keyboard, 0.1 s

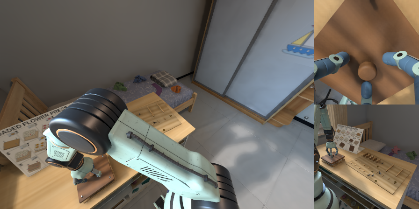R -352 678 159, 2 100 -2, 63 0 78, 54, tips 0 -36 147, 30 17 147, -30 17 147. Base. Camera 751, 0 70 72, 100 0 0

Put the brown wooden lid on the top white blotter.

> r5 z12 thumb 0 6 1 index -6 -4 1
